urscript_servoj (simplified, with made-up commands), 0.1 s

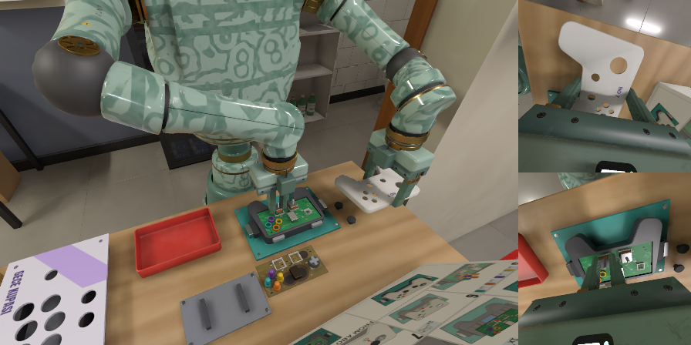R joints 86 13 -111 98 -126 80 -112, 386 -16 872, 0 1 -100, 1 100 1, 17. L joints 53 35 -55 99 102 -125 4, 466 201 915, 0 0 -100, 100 0 0, 79. Torso joints 376. Base. Camera 730 -198 1302, -71 28 -65, 39 92 -2
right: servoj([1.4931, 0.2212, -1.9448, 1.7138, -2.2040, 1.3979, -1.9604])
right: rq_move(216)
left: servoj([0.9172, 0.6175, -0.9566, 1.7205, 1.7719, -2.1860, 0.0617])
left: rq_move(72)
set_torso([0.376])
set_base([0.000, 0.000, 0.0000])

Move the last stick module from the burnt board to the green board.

right: servoj([1.4874, 0.2185, -1.9489, 1.7055, -2.2051, 1.3907, -1.9687])
right: rq_move(255)
left: servoj([0.9178, 0.6174, -0.9570, 1.7207, 1.7728, -2.1866, 0.0626])
left: rq_move(95)
set_base([0.000, 0.000, -0.0002])
